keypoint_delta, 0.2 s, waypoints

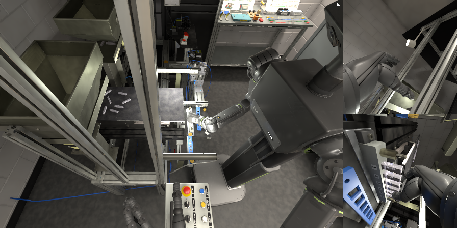R 158 894 586, -1 58 82, -100 0 -1, 12, tips 13 22 105, 13 57 106, 5 36 61, -8 33 53, -18 33 49. L -22 336 37, -31 -13 94, 84 43 34, 81, tips 13 10 103, 18 -89 104, 3 -89 105, -11 -90 102, -24 -88 86. Base. Camera 1793, 2 83 56, 100 -2 0

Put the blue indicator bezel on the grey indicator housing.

R501481501513502499490503498t500492500i500507499m500500502r500501500l500500500 L500500500500500500500500500 B500500500
